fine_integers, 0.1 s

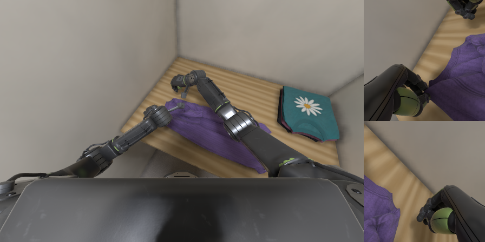R 641 28 78, 27 1 -96, 46 88 14, 0, tips 14 67 111, 21 46 122, 4 49 122, -13 50 122, -28 51 109. L 429 132 80, 3 6 -100, -84 -54 -5, 0, tips 18 -49 120, 21 -62 127, 4 -54 124, -13 -51 122, -28 -53 110. Base. Head 0 60. Camera 91 1 647, 50 0 -87, 0 -100 0
64104,2816,7847,7056,27854,1152,0,1376,6677,11109,2072,4603,12163,362,4854,12203,-1256,4975,12186,-2762,5144,10930,42869,13166,7964,-27024,14708,70,0,1779,-4924,12043,2055,-6152,12680,435,-5385,12406,-1278,-5064,12182,-2756,-5265,10958,0,0,0,-7,10457

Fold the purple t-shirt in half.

64214,2932,8110,7042,27905,1236,0,1623,6224,11510,2119,4204,11863,411,4805,12154,-1256,5004,12150,-2769,5197,10927,42956,13357,8166,-26947,14787,107,0,2136,-7988,10016,1963,-3252,11320,426,-4513,11897,-1278,-5053,12182,-2748,-5304,10958,-8,11,5,-31,10453
